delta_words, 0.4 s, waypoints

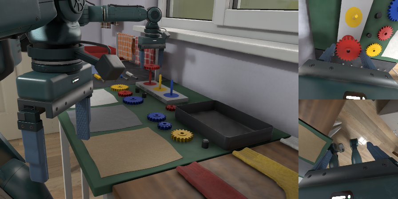R -118 197 346, 0 100 0, -23 0 -97, 110. L 15 225 1138, -1 100 -1, -90 -1 -44, 75. Base. Camera 327, 1 32 95, 100 -3 0

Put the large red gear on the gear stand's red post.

R right 0 L left 1 down 5 away 2 tipaway 0 close 10
